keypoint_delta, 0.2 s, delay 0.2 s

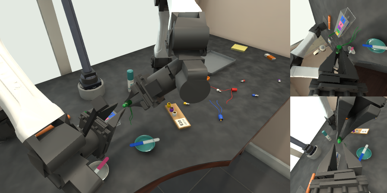R -69 309 349, 48 22 85, 81 26 -52, 23. L -42 319 387, -81 58 -7, 54 69 -48, 13. Camera 447, 0 61 79, 100 0 0

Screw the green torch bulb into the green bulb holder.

R490495483500500499500500499 L523475530511505481517520467
